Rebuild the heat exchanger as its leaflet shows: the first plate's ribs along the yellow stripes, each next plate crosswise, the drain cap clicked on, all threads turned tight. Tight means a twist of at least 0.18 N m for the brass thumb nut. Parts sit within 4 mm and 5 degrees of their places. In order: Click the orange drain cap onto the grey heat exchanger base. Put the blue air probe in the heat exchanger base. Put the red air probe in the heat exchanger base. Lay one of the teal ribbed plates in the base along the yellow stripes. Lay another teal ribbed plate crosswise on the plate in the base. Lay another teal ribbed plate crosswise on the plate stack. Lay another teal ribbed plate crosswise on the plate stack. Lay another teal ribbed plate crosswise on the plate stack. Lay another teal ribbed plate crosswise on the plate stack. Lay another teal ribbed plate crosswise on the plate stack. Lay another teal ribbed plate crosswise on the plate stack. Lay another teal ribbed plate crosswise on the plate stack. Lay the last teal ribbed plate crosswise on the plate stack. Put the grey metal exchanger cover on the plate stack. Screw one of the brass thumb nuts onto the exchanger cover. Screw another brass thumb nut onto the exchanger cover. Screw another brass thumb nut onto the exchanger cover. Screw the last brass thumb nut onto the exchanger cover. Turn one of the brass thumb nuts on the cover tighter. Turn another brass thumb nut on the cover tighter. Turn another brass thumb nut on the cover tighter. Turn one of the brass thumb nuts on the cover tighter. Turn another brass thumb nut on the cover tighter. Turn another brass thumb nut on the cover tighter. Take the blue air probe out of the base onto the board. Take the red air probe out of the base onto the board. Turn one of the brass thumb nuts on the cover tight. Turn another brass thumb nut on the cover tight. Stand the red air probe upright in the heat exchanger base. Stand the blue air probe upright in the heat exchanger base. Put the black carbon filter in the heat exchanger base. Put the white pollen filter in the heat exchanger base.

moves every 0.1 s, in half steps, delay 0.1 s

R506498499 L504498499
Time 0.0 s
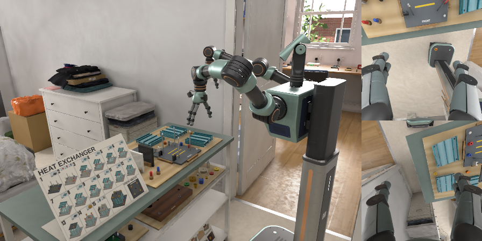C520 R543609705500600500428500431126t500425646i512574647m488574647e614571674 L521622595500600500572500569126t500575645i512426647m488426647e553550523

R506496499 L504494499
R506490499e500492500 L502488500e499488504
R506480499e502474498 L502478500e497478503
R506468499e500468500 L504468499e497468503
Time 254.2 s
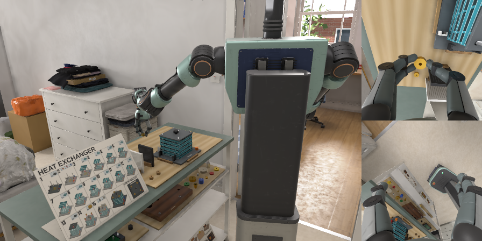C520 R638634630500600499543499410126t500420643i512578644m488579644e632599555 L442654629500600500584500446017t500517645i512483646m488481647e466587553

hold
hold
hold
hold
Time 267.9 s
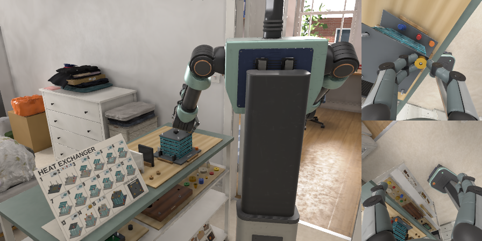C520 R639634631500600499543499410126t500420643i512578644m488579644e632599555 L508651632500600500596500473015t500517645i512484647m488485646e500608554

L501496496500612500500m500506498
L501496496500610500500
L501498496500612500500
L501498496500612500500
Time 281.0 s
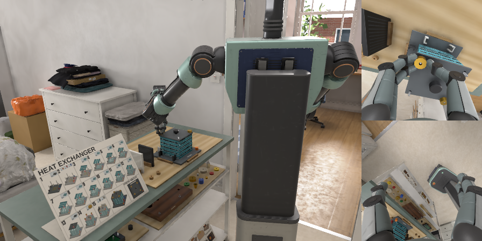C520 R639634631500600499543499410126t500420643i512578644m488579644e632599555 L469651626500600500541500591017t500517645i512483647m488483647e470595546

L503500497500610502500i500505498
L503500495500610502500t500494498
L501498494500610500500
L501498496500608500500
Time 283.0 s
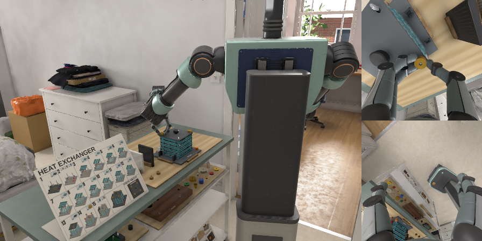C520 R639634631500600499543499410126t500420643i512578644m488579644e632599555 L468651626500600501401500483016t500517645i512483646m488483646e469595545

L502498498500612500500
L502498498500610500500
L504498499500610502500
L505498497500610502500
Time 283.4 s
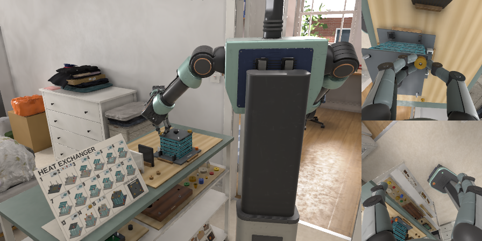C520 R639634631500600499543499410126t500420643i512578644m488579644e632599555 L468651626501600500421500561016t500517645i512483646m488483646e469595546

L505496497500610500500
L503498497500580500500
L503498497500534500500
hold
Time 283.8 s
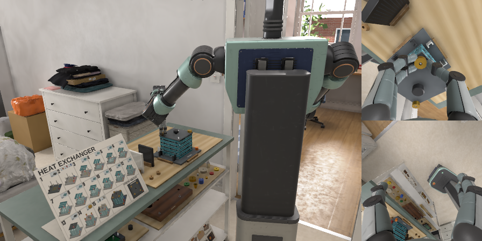C520 R639634631500600499543499410126t500420643i512578644m488579644e632599555 L469652626500600500482500598016t500517645i512483646m488484646e470595546

hold
L501494496t500496499i500503500m500502500
L501490496500492500500t500499500i500501500m500501500
L501490496500454500500t500501500i500499500m500499500
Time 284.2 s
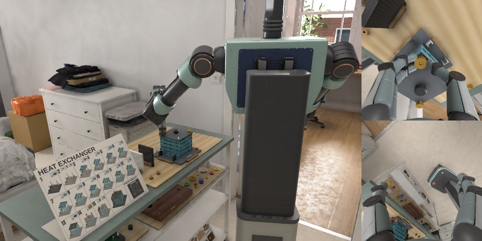C520 R639634631500600499543499410126t500420643i512578644m488579644e632599555 L469651626500600500485500599017t500517645i512483647m488483646e470595546

L499492496502412500500t500502500i500498500m500498500
L499494496502392500500t500503500i500496500m500496500
L501496496500390500500t500505500i500495500m500495500
L501498496500388500500t500505500m500495500
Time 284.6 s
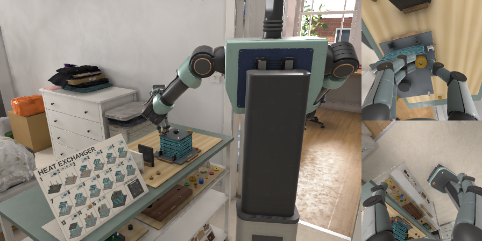C520 R639634631500600499543499410126t500420643i512578644m488579644e632599555 L468650626500600500428500570023t500520646i512480647m488480646e469595546

L501498496500390500500m500497500
L501498496500388500500
L503496495500390500500i500499500m500499500
L503496495500390500500
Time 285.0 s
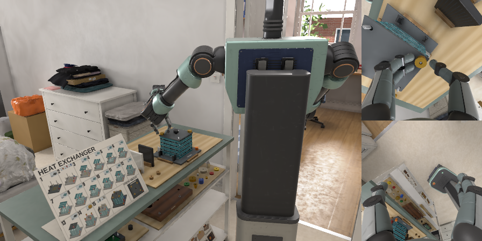C520 R639634631500600499543499410126t500420643i512578644m488579644e632599555 L468650626500600500400500494031t500525646i512477647m488477646e469595546

L501496494500390500500
L503498497500390500500
L503498497500390500500
L503498497500390500500
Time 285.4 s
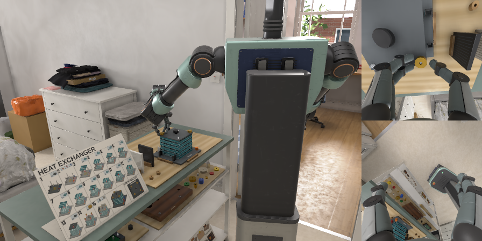C520 R639634631500600499543499410126t500420643i512578644m488579644e632599555 L468650625500600500438500422031t500525646i512476647m488476646e469595545

L503498497502390500500
L505498497502388500500
L503496497500388500500
L503496497500388500500
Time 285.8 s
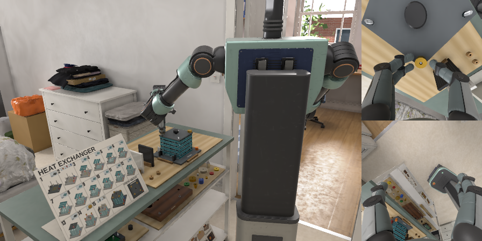C520 R639634631500600499543499410126t500420643i512578644m488579644e632599555 L469651625500600500516500401032t500525646i512476647m488476646e469595545

L504496499500388500500
L504498499500386500500
L502498498500388500500
L502496498502390500500
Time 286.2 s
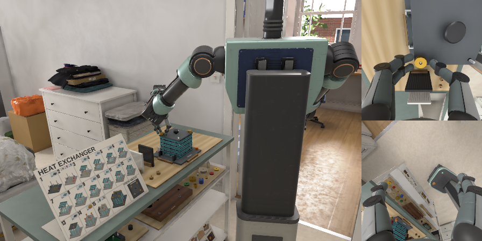C520 R639634631500600499543499410126t500420643i512578644m488579644e632599555 L469651625500600500584500446032t500525646i512476647m488476646e469595545

L502496498502390500500
L500496498500388500500
L500498498500388500500
L502498500500388500500
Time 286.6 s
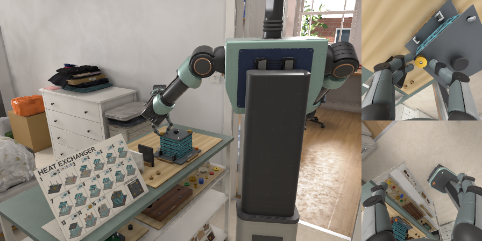C520 R639634631500600499543499410126t500420643i512578644m488579644e632599555 L469650626500600500597500526032t500525646i512476647m488476646e469595546

L502498500500388500500
L500498498502388500500
L500500498502394500500
L501500496500436500500
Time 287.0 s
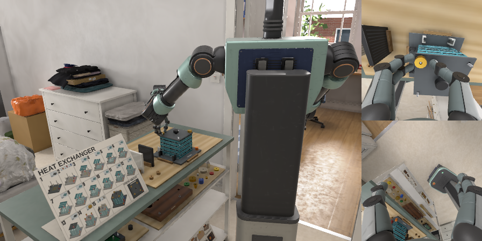C520 R639634631500600499543499410126t500420643i512578644m488579644e632599555 L469651626500600500546500589032t500525646i512476647m488476646e470595546

L501498496500476500500
hold
hold
Lt500495500i500505500m500504500
Li500506500m500510500
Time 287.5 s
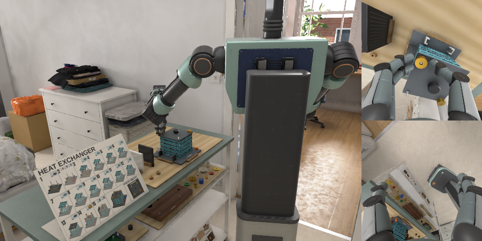C520 R639634631500600499543499410126t500420643i512578644m488579644e632599555 L469651626500600500528500596032t500525646i512476647m488476646e469595546

Lt500495500m500510500
Lt500495500i500506500m500505500
Lt500495500i500506500m500501500
Lt500496499i500503499m500503499
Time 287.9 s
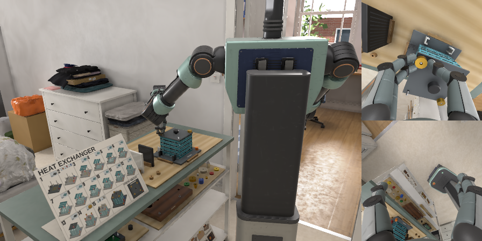C520 R639634631500600499543499410126t500420643i512578644m488579644e632599555 L469651626500600500528500596019t500519646i512482647m488484647e469595546

Lt500493497i500505498m500506498
Lt500491496i500507497m500508497
L502498498500506500500i500506497
L502496498500546500500t500490496i500508497m500509497
L503496497500588500500t500490496i500509497
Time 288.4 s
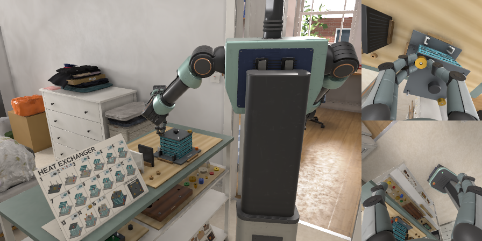C520 R639634631500600499543499410126t500420643i512578644m488579644e632599555 L469651626500600500534500594016t500518645i512483647m488485646e470595546

L503496497500608500500t500490496
L503496497500612500500
L503496497500612500500
L503496495502610500500t500489496m500509497
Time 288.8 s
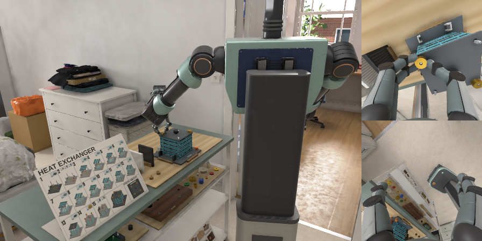C520 R639634631500600499543499410126t500420643i512578644m488579644e632599555 L469651626500600500591500541016t500517645i512484646m488485646e470595546

L503496495502610500500
L503496497500614500500t500490496
L501496496500610500500
L501496496500612500500
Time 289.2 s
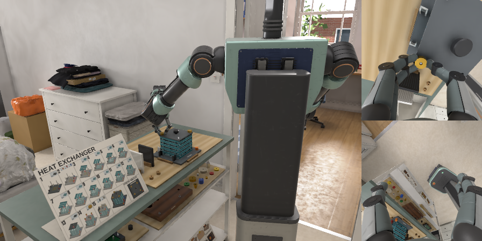C520 R639634631500600499543499410126t500420643i512578644m488579644e632599555 L469651625500600500592500461015t500517645i512484646m488485646e469595545

L501496496500614500500
L501496496500612500500
L501496496500612500500
L501496496500612500500
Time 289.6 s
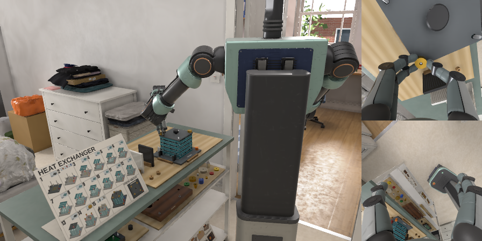C520 R639634631500600499543499410126t500420643i512578644m488579644e632599555 L469651625500600500533500406015t500517645i512484646m488485646e469595545

L501496496500612500500
L501496496500610500500
L501498496500612500500
L500496498500614500500
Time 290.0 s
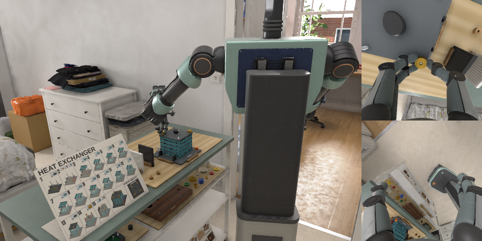C520 R639634631500600499543499410126t500420643i512578644m488579644e632599555 L468651625500600500452500412015t500517645i512484646m488485646e469595545

L500496498500612500500
L500498498500610500500
L502496498502612500500
L502496498502614502500
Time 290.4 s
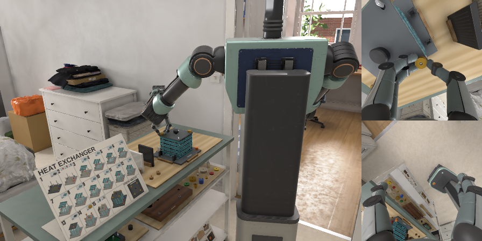C520 R639634631500600499543499410126t500420643i512578644m488579644e632599555 L468651626500600500403500477015t500517645i512484646m488485646e469595546

L502498498500610502500
L502496498500610500500
L502496498500614500500
L502498498500614500500
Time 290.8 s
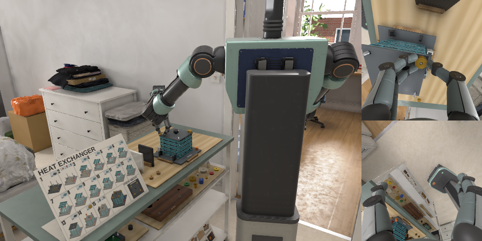C520 R639634631500600499543499410126t500420643i512578644m488579644e632599555 L468651626500600500417500556015t500517645i512484646m488486646e469595546

L502496498500612500500
L503496497502602500500
L501498496502564500500
L500496498500524500500
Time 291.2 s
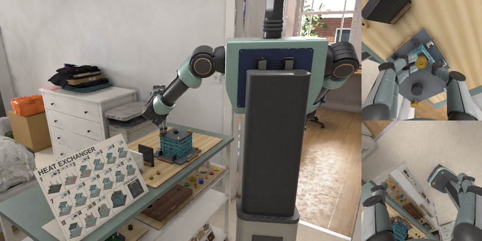C520 R639634631500600499543499410126t500420643i512578644m488579644e632599555 L469651626500600500480500598015t500517645i512484646m488486646e470595546

L500496498
Lt500488496i500510497m500509497
Lt500490496i500508497m500507497
Lt500497499i500503499m500502499
Lt500501500i500499500m500499500
Lt500502500i500498500m500498500
Lt500503500i500497500m500497500
Lt500504500i500496500m500496500
